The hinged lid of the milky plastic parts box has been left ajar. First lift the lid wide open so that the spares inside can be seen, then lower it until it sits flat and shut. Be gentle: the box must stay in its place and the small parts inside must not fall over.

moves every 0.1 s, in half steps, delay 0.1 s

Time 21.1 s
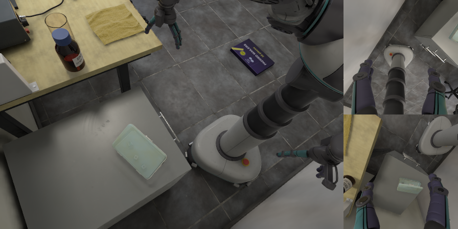C565 R504606359500600500591500459083t500450596i508549597m492549597e535535322 L588614275500600500409500541083t500550596i508451597m492451597e637548261

hold
R499500496495500503500t500502500i500499500m500499500
R498502491490502510500t500512504i500491503m500491503
R499506487485502513500t500501500i500499500m500499500
R498508483483502513500t500502499i500497499m500497499
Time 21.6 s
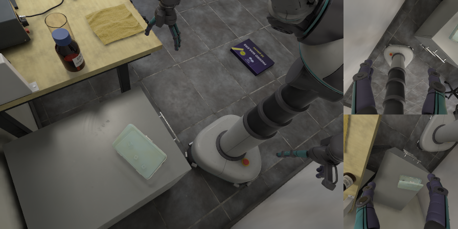C565 R504606358495600495591502458079t500455598i508545598m492545598e536534323 L588614275500600500409500541083t500550596i508451597m492451597e637548261

R496508481482502515500t500500498
R497508479482502515500i500498499m500498499
R495508476482500515500t500503500i500496500m500496500
R494510474482500515500t500504500i500495500m500495500
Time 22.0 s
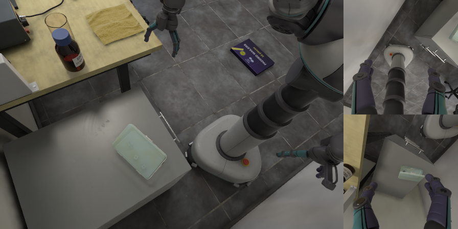C565 R503608353485597481590506456076t500456596i508543597m492543597e536530328 L588614275500600500409500541083t500550596i508451597m492451597e637548261

R494510472480502516500i500495500m500495500
R494510470480502516500t500503500i500496500m500496500
R494512472482502516500t500505500i500495500m500495500
R492512472482502516500t500502500i500495500m500495500
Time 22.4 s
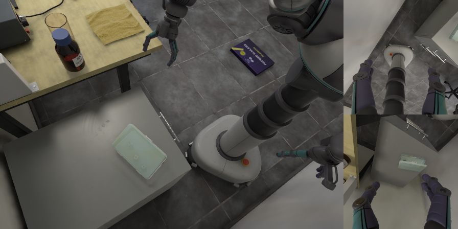C565 R501610346473591468588510454066t500460597i508538597m492538597e536528333 L588614275500600500409500541083t500550596i508451597m492451597e637548261

R492512470480502514500t500505500i500495500m500495500
R495512468480502514500t500507500i500495500m500495500
R494512470480502516500t500509500i500495500m500495500
R494512470480502516500t500508500i500495500m500495500
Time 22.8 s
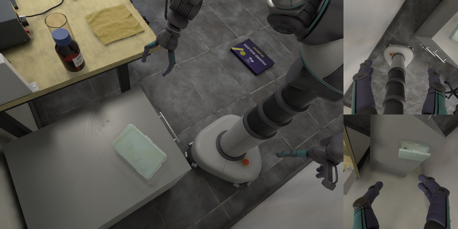C565 R500613338461580454586514450052t500468597i508532597m492532597e532529339 L588614275500600500409500541083t500550596i508451597m492451597e637548261

R494510470480500516500t500507499i500495500m500495500
R494510472482500516500t500505499i500495500m500495500
R494512474482502515500t500506500i500495500m500495500
R495510476482502515500t500504500i500495500m500495500
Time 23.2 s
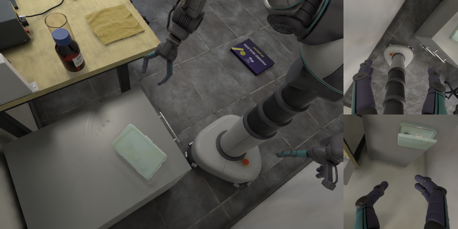C565 R498616332453569445584516448041t500475596i508527597m492527597e529533341 L588614275500600500409500541083t500550596i508451597m492451597e637548261

R495508478482502515500t500505500i500495500m500495500e478524524
R496508481482502515500t500505500i500495500m500495500
R496508483482502515500t500505500i500495500m500495500
R497508485483502513500t500505500i500495500m500495500
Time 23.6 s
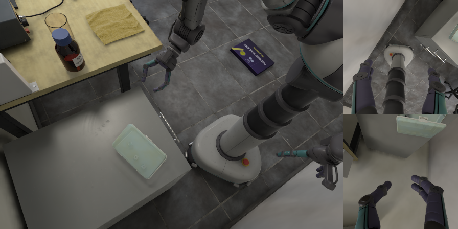C565 R497617328445555437581518444030t500480596i508521597m492521597e524538345 L588614275500600500409500541083t500550596i508451597m492451597e637548261

R498504489488500510500t500503500i500495500m500495500
Rt500508498i500494499m500494499
Rt500518492i500486495m500486495
Rt500503499i500498499m500498499
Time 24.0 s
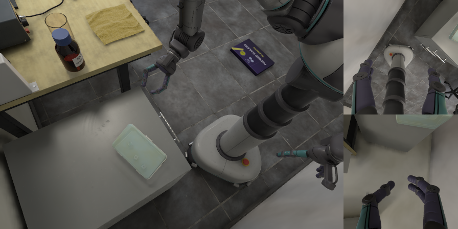C565 R496618326442547434580518443012t500490594i508513596m492513596e521543348 L588614275500600500409500541083t500550596i508451597m492451597e637548261

Rt500494502i500502501m500502501
R500502500 L500502500
R500510500e502510500 L500510500e500512500
R500520500e502522500 L500520500e502522500
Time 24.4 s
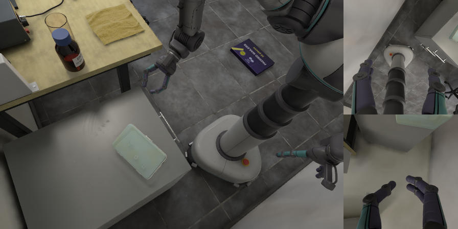C565 R496619326442547434580518443017t500486596i508514596m492514596e521543348 L588614275500600500409500541083t500550596i508451597m492451597e637548261

R502530500e502532500 L502530500e502532500
R502540500e500540500 L502540500e500540500
R500548500e498548502 L500548500e498546500
R500552500e495552503 L500552502e496548499
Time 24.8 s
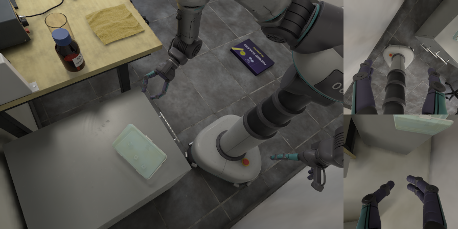C565 R497627326442547434580518443020t500484596i508515597m492515597e521550348 L588622275500600500409500541083t500550596i508451597m492451597e637555261

R500546500e498546502 L500546502e498544500
R500542500e498544500 L500542500e500542500
R500538500e500540500 L500538498e500540500
R500538500e500540500 L500538500e500538500
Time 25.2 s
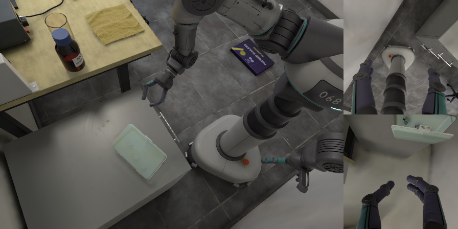C565 R496637326442547434580518443020t500484596i508515597m492515597e520561348 L588633275500600500409500541083t500550596i508451597m492451597e636565261

R500538500e500538500 L500536500e500538500
R500536500e500536498 L502536500e502538500
R502538500e500538500 L502538500e500538500
R502536500e500538500 L500538500e500538500
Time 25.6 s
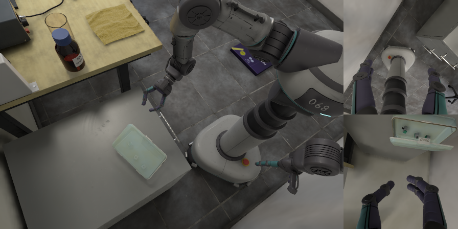C565 R497647326442547434580518443020t500484596i508515597m492515597e520571348 L588643275500600500409500541083t500550596i508451597m492451597e637576261

R500534500e502536500 L500536500e500538500
R500536500e502538500 L500536500e500538500
R500538500e500540498 L500538500e500538500
R500538500e500540498 L500538500e500538500
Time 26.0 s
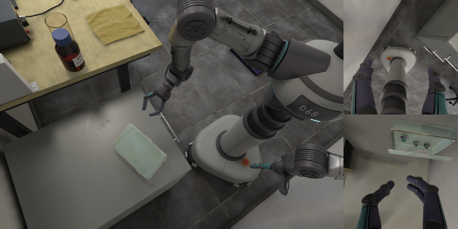C565 R496655326442547434580518443020t500484596i508515597m492515597e520580348 L588651275500600500409500541083t500550596i508451597m492451597e637585261

R500540500e500540500 L500538500e500540500
R500540500e500542502 L500540500e500540500
R500540500e500540500 L500540500e500540500
R500538500e500540500 L500538502e500540500
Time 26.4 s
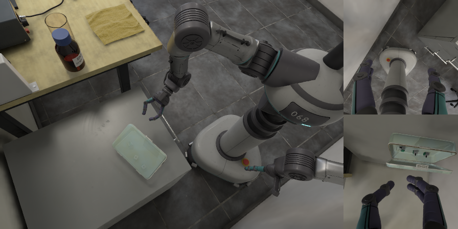C565 R496663326442547434580518443020t500484596i508515597m492515597e520587348 L588659275500600500409500541083t500550596i508451597m492451597e637592261

R502534500e502534498 L502534502e502536500
R502526500e507526495 L502526500e504532501
R500514500e505516497 L500514498e504520501
hold
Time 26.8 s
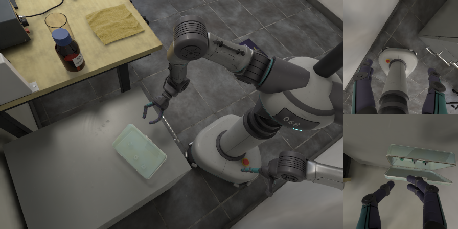C565 R497670326442547434580518443020t500484596i508515597m492515597e521595348 L588666275500600500409500541083t500550596i508451597m492451597e637600261

L500502500
hold
hold
hold
R481524475
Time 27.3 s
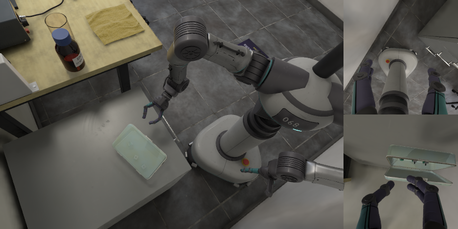C565 R496670326442547434580518443020t500484596i508515597m492515597e521595348 L588666275500600500409500541083t500550596i508451597m492451597e637600261

R463546453
R466540458
R478524470500500502500
R486516480503498507500
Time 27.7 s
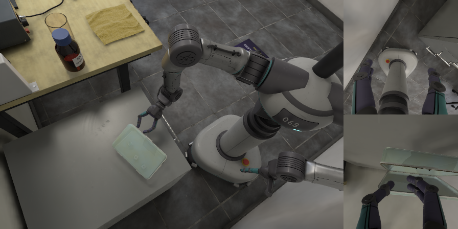C565 R490678317442547434580518443020t500484596i508515597m492515597e518603347 L588666275500600500409500541083t500550596i508451597m492451597e637600261

R490514488508494512500
R495512493511490517500
R499508496512488519500t500498500i500502500m500502500
R500504498512488519500t500497500i500503500m500503500e499506496
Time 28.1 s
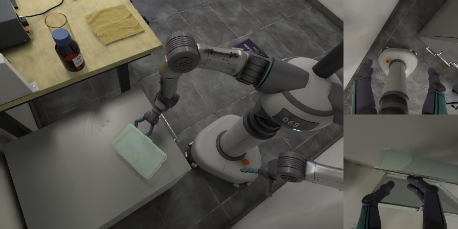C565 R488680315441545433580528447019t500484596i508515597m492515597e517605346 L588666275500600500409500541083t500550596i508451597m492451597e637600261

R498502500515490518500t500499500m500502500
R496500499515490516500t500496500i500509501m500504500
R496500499515490516500t500499500i500508501m500501500
R496500499515490516500t500496500i500513501m500504500
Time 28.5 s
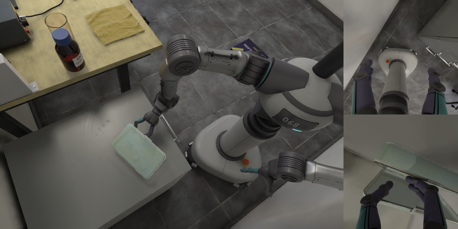C565 R488679314441544432580544459024t500481596i508514596m492518597e518605342 L588666275500600500409500541083t500550596i508451597m492451597e637601261

R496500499515490516500t500499500i500510501m500501500
R498500500515490518500t500495500i500514501m500504500
R498498498515490518500t500498500i500512501m500501500
R498498498515490516500t500494500i500516500m500504500
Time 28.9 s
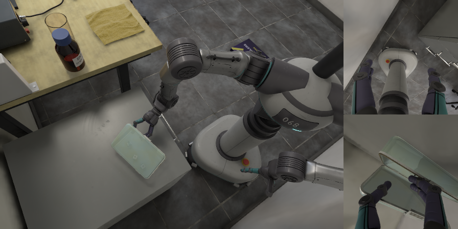C565 R488679314441543432577556469029t500479596i508518596m492520597e518605340 L588666275500600500409500541083t500550596i508451597m492451597e637601261

R498498498515490518500t500497500i500514500m500501500
R498498498515490518500t500494499i500517499m500505500
R500498498515490516500t500497500i500515500m500502500
R501498496515490516500t500494500i500518499m500505500
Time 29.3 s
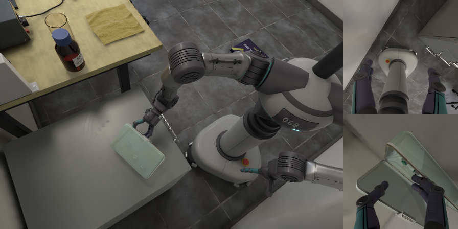C565 R488677313441543432571568481038t500474596i508523597m492523597e520604336 L588666275500600500409500541083t500550596i508451597m492451597e637601261

R501498496515490518500t500496500i500516499m500503500e503500488
R501498496515490518500t500493499i500519497m500506500
R501498494515490516500t500496499i500516497m500503500
R503498495515490516500t500493499i500519496m500505500
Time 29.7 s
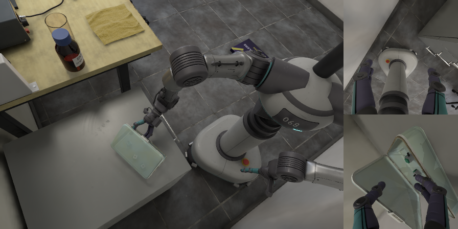C565 R488676312441543432563577494048t500469596i508529597m492527597e521603332 L588666275500600500409500541083t500550596i508451597m492451597e637600261

R503496497515490518500t500496500i500517497m500502500
R503496497515490518500t500494500i500520496m500505500
R503496495515490516500t500497500i500516496m500502500
R505496495515490516500t500495500i500517495m500505500
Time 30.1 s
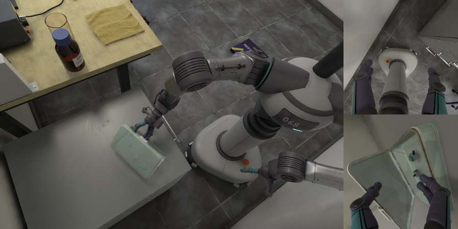C565 R489675310440544432553584507059t500463595i508536597m492531597e523602328 L588666275500600500409500541083t500550596i508451597m492451597e637601261

R505498495513490517500t500498501i500514496m500503500
R504500499507492514500t500495500i500515495m500506500
R506502501504496511500t500498500i500512496m500503500
R506502501504496511500e507512479
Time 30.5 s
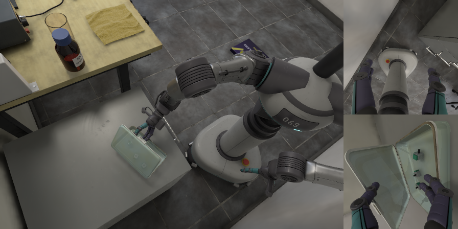C565 R490674309440542432542589519069t500459596i508542596m492537597e525603324 L588666275500600500409500541083t500550596i508451597m492451597e637600261

R504500499506494510500t500503500i500504499m500499500
R498500498510496502500t500508501i500495501m500496500
R491502496513496497500t500525499i500481501m500483500
R483508492519494496500t500537492i500469498m500472497
